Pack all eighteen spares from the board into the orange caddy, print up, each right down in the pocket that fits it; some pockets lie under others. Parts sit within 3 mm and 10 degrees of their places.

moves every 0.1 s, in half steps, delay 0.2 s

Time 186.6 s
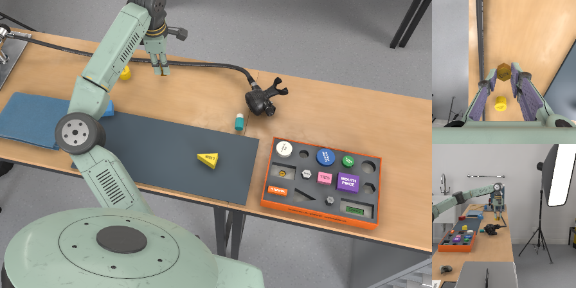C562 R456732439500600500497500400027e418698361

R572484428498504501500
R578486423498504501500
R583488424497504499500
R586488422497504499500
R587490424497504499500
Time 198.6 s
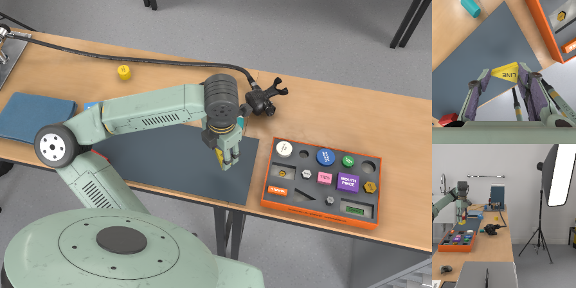C562 R499726363500600500561500421053e413691353

R531494485500540500500
R529496487500538500500
R529496486500540500500e531498522
R529496486500540500500e523480508
R529496486500540500500e525480507
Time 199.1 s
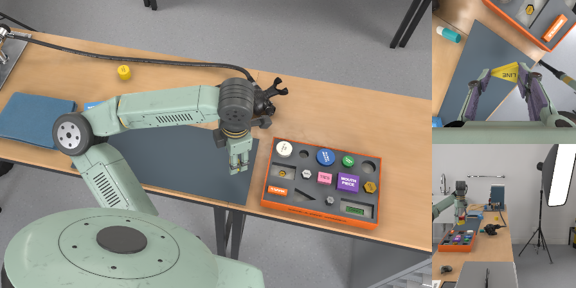C562 R506724359500600500529500404053e420693360

R529496486499540498500e528494514
R529496487499540498500e534506523
R529496486499540498500e537510526
R529496486500538500500e540510527
R529496486500540500500
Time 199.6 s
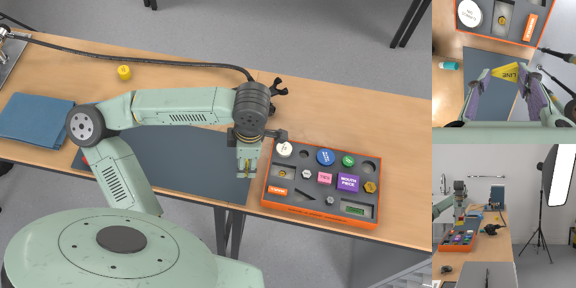C562 R514723356500600499493499400053e428691364

R529496486500540500500
R529496486500540500500e533492510
R529496486500538500500e523476499
R529496486500538500500e528482504
R529496486499540498500
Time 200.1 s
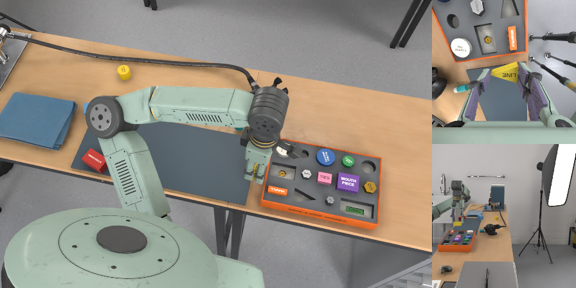C562 R521722352499600500459499409053e437692370

R529496486499542498500
R529496486499540498500
R531496485502540499500
R529496486502538499500
R529498486500540500500e534490503
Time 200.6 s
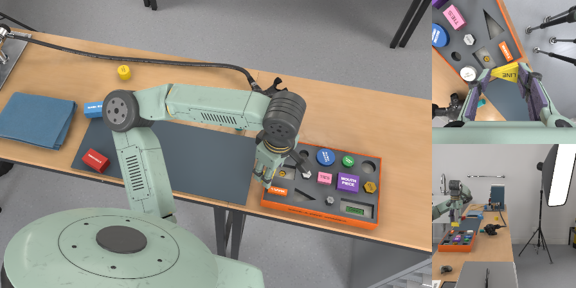C562 R529721348500600499430500429053e446691373

R529498486500540500500e526478495
R529496486500540500500e530486500
R529496486499540498500e538502508
R529500486499540498500
R531500485500540500500
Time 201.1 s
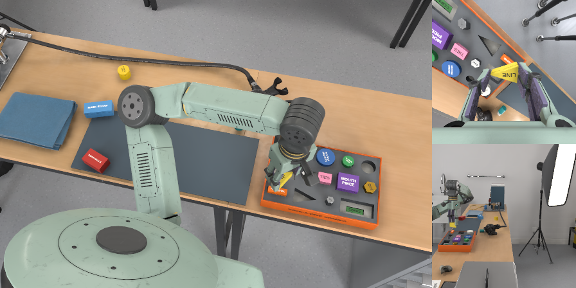C562 R536720345500600500409500458053e455689374

R529500486500540500500
R529500486500540500500e538502503
R529502486502540499500e525484494
R529502486502538499500e525484494
R527506486499538498500e529502501
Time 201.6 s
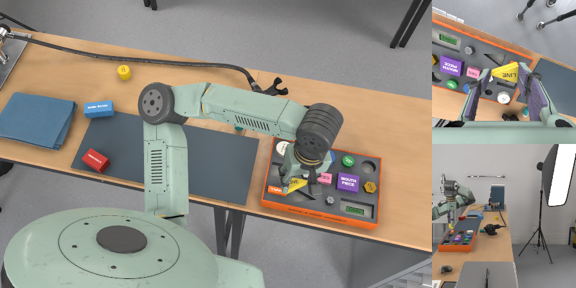C562 R544720341500600500400500493053e466692377

R525514487499534498500e533516506
R521520489500528500500
R512522493500516500500
R506522498
R500516500
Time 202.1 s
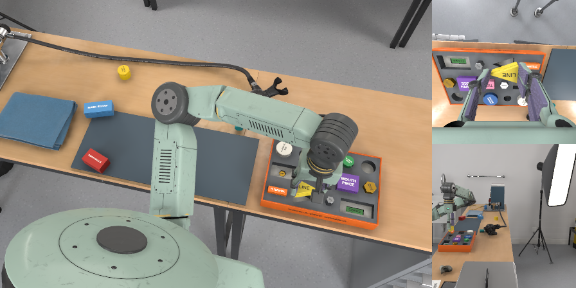C562 R550723338500600500403500522053e474692377

R500508500500500500500
hold
hold
hold
R499512503
R499526503
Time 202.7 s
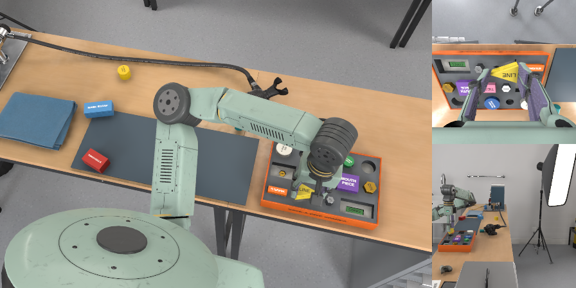C562 R550726338500600500403500524053e474694377

R499528503
R498522501
R500520500
R500522500
R500522500
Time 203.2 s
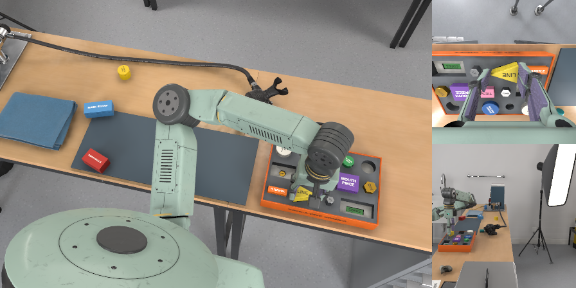C562 R550731338500600500403500523053e474697378

R500516500
R500508500
hold
hold
R500502500500502500514
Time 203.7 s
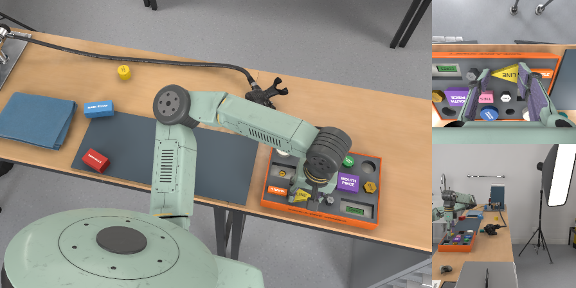C562 R550735338500600500403500523053e473699379

R500502500500502500505
R500502500500500500500
hold
R500492500
R500480500
R500454500500496500500
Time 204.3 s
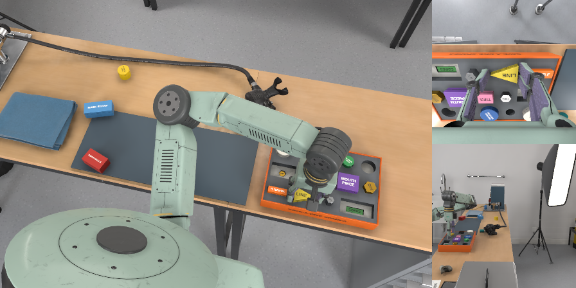C562 R550736338500600500403500524058e473699379

R496426502500490500500
R482410503500484500495
R458410509500480500500
R432434514500476500500
R409472521500474500500
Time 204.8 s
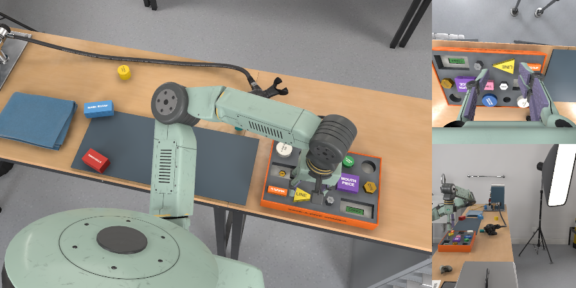C562 R549722338500600500402500518058e473692376

R391500525500472500500e376500483
R385512527498472501500e359498469
R386514524499474503500e364504460
R389514525499474503500e366506446
R389514525501474502500e369510436
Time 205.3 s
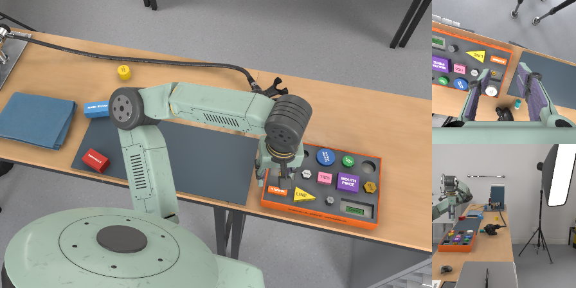C562 R526714343501600500400501495053e447688372

R390512523501474502500e371506420
R390514523498474501500e377506405
R387514526498472501500e381508390
R389512525501474502500e396502379
R389514525501474502500e410496364
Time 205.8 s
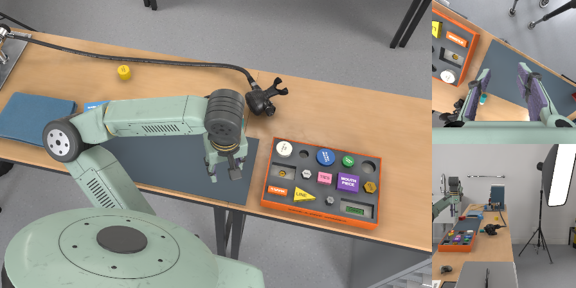C562 R497718349501600500404501472053e413691353

R388512524499474503500e424496363
R389512525499474503500e441502371
R391512525501474502500e459498378
R391512525500472500500e466508390
R391512525500472500500e480500398
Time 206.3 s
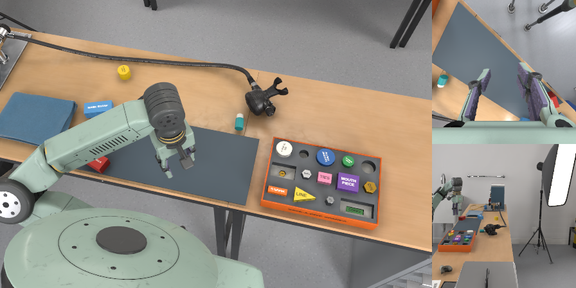C562 R469721356500600500413500450053e392692321

R390514527501474502500e488502410
R389512525501474502500e498488414
R387512526501474502500e499496431
R389512525501474502500e498506453
R392514526501474502500e494518470
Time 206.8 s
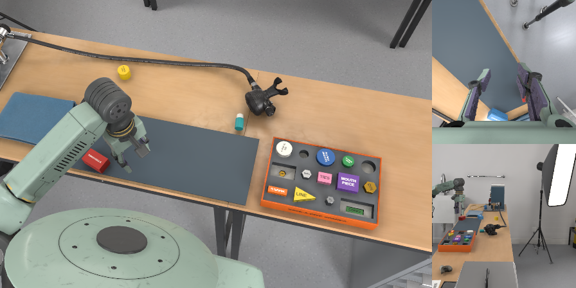C562 R441724362501600500427501431053e387693295

R402518524501476502500e495518478
R424526519501480502500e503496477
R449530513502486504500e508484477
R477526508e505490485
R495520504501498502500e500500496
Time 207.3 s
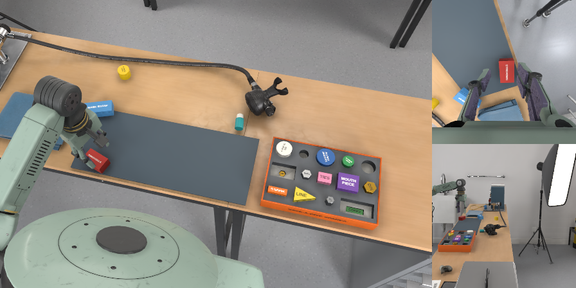C562 R415729367501600500443501418053e386695286

R501510502
hold
hold
hold
hold
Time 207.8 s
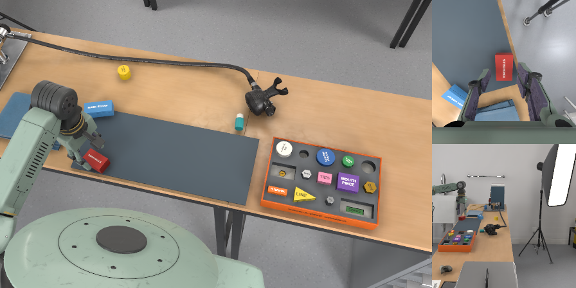C562 R412733368500600500446500416053e387693284

R502510499
R504518498
R501526497
R499526498
R499522498
R500514500
hold
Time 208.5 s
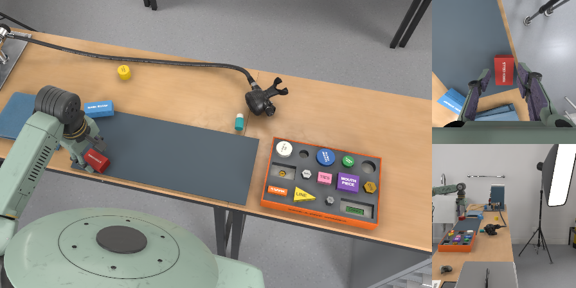C562 R413737368500600500446500416053e386696283

hold
R500500500500500500477
hold
hold
hold
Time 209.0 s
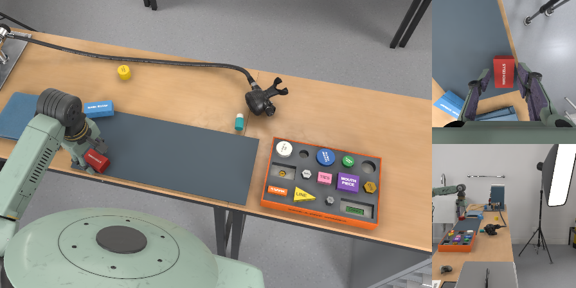C562 R413739368500600500446500416052e386697283

hold
hold
hold
hold
R500498500500500500490
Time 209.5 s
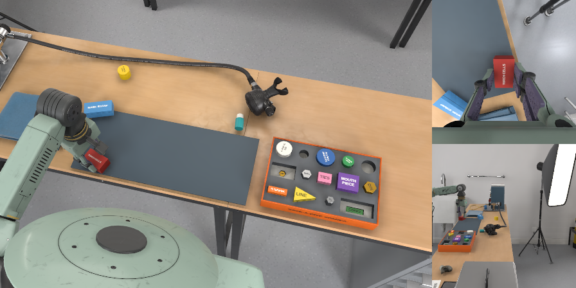C562 R413739368500600500446500416037e386697283

R500492500
R500484500
R500472500
R500466500
R500470500
R500480500
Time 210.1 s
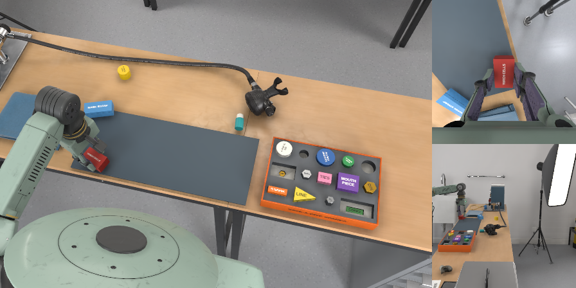C562 R413736368500600500446500416037e386695283

hold
hold
R500500500
hold
R503500501
R514498498500498500500
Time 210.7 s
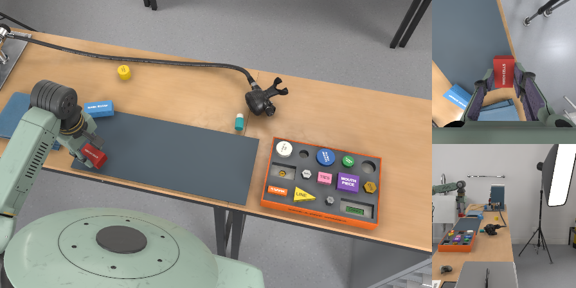C562 R413732367500600500446500416037e387693284

R532496497
R560494494500496500500
R586492492500494500500e506482524
R605490490500492500500e504488540
R611490490499492498500e501494554
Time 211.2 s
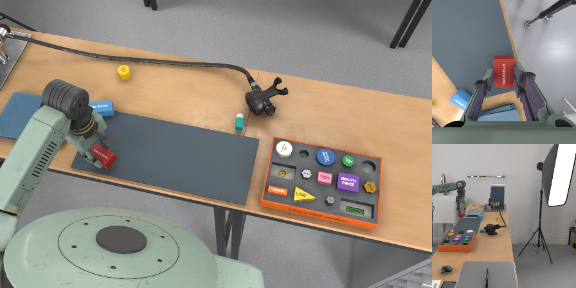C562 R421731367500600500448500415037e387692285

R615490490499492498500e502496566
R615490488499492498500e506498580
R613490489499492498500e509500587
R613490489499490498500e516500600
R613490489499490498500e527496606
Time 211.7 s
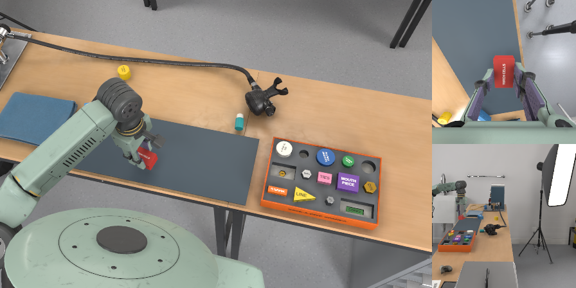C562 R450728364499600500454500411037e388689299

R615488490499492498500e537490608
R615490490499492498500e548490614
R615490490500492500500e560474601
R615490490500492500500e570468594
R617488489501492497500e581484603
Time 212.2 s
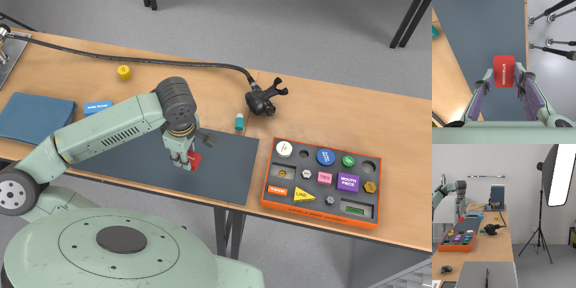C562 R479726362500600500461499408037e396687326

R615488490501492497500e587498607
R612490492499492498500e596500598
R613490491499490498500e606500590
R613492491501490497500e610502579
R613492491501492497500e616508573
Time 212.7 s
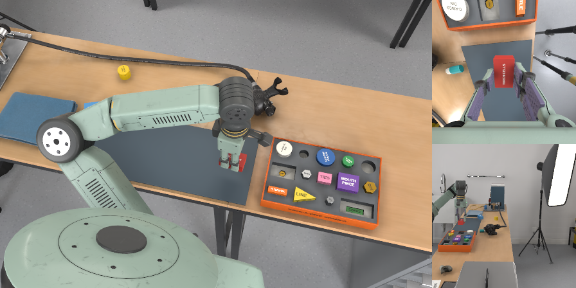C562 R508723359499600499468499405037e418682352

R609496491501492497500e613504556
R596502492499494498500e603512548
R573512493502494499500e579516534
R542518497
R515520500
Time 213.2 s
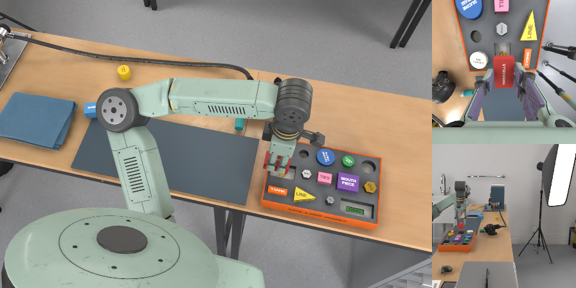C562 R535723357499600499475499403037e446683368

R501514502499500498500
hold
hold
hold
hold
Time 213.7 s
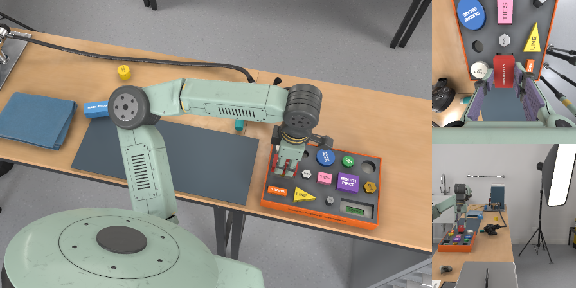C562 R538726357500600500476500403037e451686371

R499512498
R500524496
R501526497
R500520500
R498520501
R500522500
R500520500
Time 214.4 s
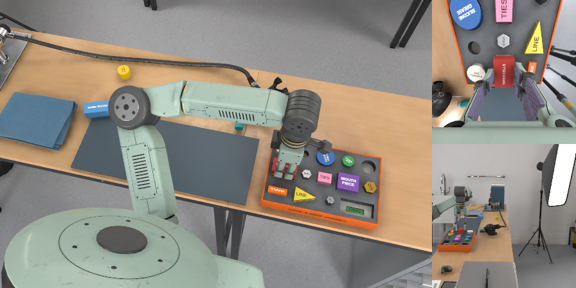C562 R538731356500600500476500403037e451687372

R500516500
R500510500
hold
hold
R500502500500500500515
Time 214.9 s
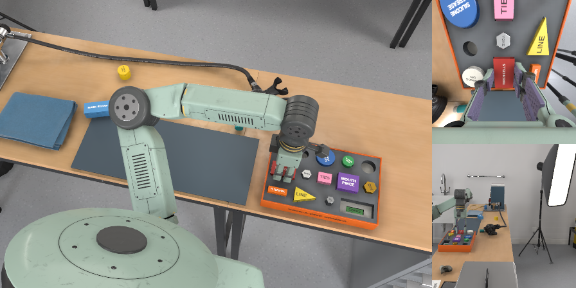C562 R538735356500600500476500403037e450689373

R500502500500500500505
hold
hold
R500492500
R500478500
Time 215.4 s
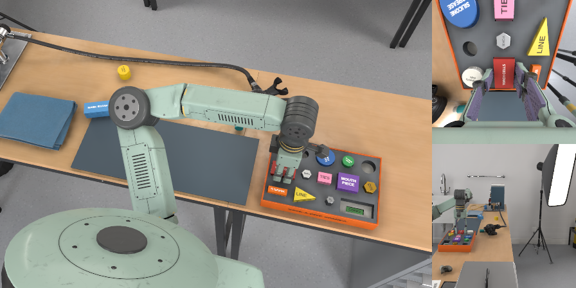C562 R538735356500600500476500403042e450689373

R494454502500498500500
R485428506500496500500
R461424516500494500509
R430448530500494500500
R404476541500492500500
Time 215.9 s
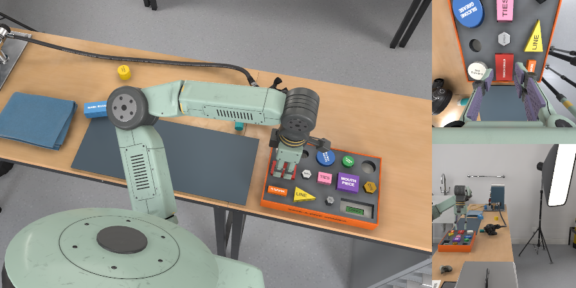C562 R537727357500600500477500403042e450686371

R395496545498492501500
R391506544499492503500
R393510545501492502500e402514448
R391510546501492502500e405510440
R391508544501492502500e413504433
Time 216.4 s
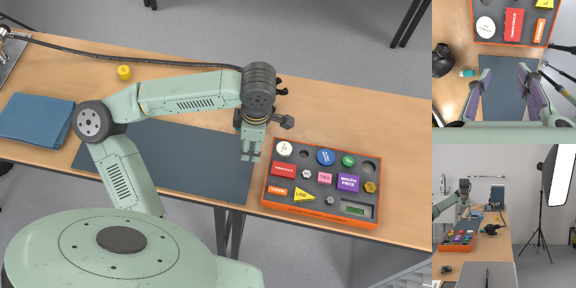C562 R514720366501600500484500401051e429690365

R395508545501492502500e421506431
R393508545501492502500e429496424
R392508544500492500500e440498425
R391508544500492500500e448506433
R393508545501492502500e457498434
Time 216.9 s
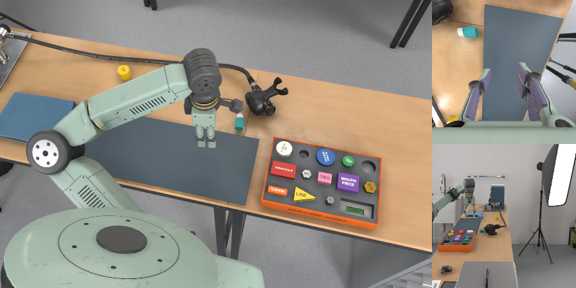C562 R487722378500600500491500400051e407692347

R392508548501492502500e464498441
R391508546501492502500e470504450
R395508545501492502500e480492452
R393508545501490502500e484492457
R393506545501490502500e485504469
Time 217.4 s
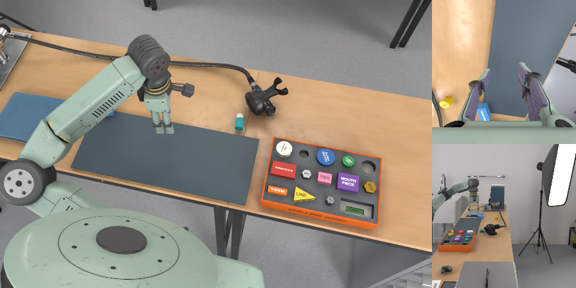C562 R459724389501600500498500400051e396693331

R391508546501492502500e485520485
R393508545501492502500e490516491
R393510545501492502500e494510496
R395510545501492502500e501488491
R405514542501492502500e505484496
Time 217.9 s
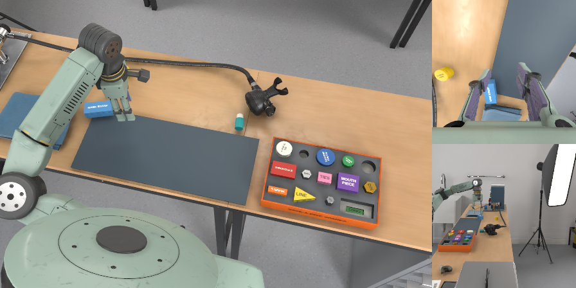C562 R431726400500600500505500400051e392695325

R422520535503494501500
R449526524503496501500
R479528511
R497520503
R503510501
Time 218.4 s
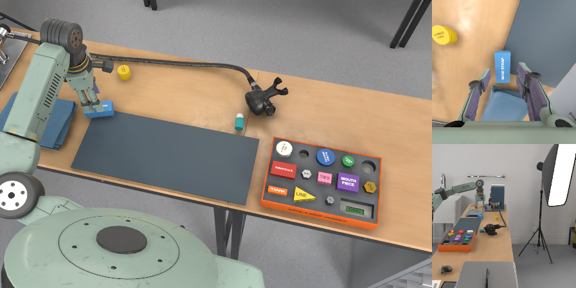C562 R409730409501600500511500401051e392695324

hold
hold
hold
hold
R502508499
R502518499
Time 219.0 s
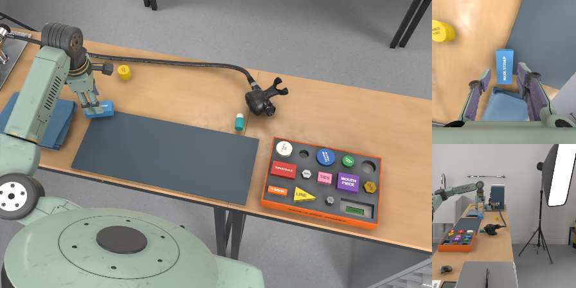C562 R409733410500600501511501401051e391696324

R502524499
R502526499
R502520499
R499512498
R498504501
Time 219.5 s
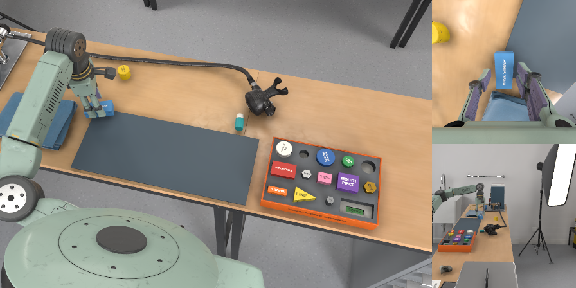C562 R409738409500600500511501401051e390698323

hold
hold
R500500500500500500476
hold
hold
hold
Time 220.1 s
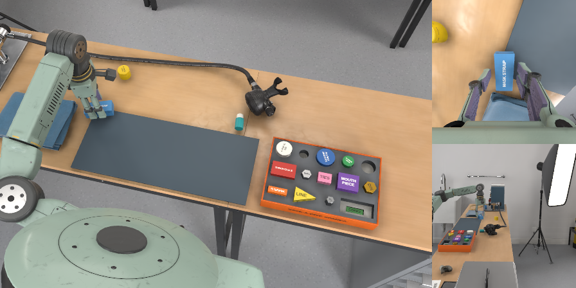C562 R409739409500600501511501401051e390699323

hold
hold
hold
hold
R500500500500500500490
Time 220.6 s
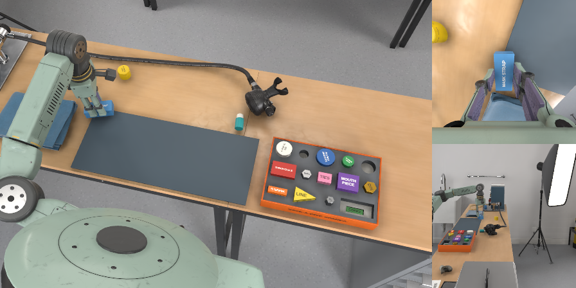C562 R409739409500600501511501401035e390699323

R500492500
R500484500
R500472500
R500466500
R502470499
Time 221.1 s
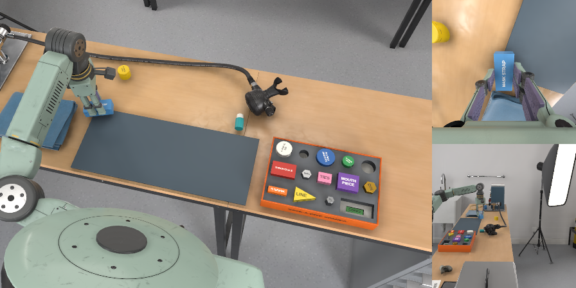C562 R409737409500600501511501401035e390698323

R502480499
hold
hold
hold
R511494495
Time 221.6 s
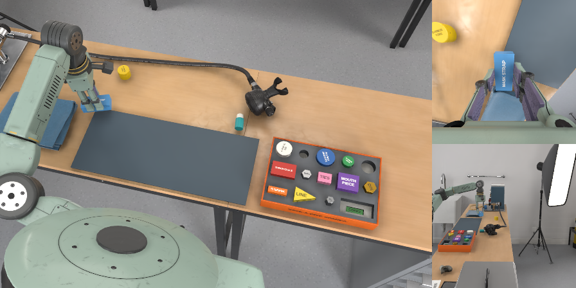C562 R409731409500600501511501401035e392695324

R527486486500502500500
R554482475500504500500
R579484462497506499500
R596488455497506499500
R605490451499506498500
R607492450499506498500
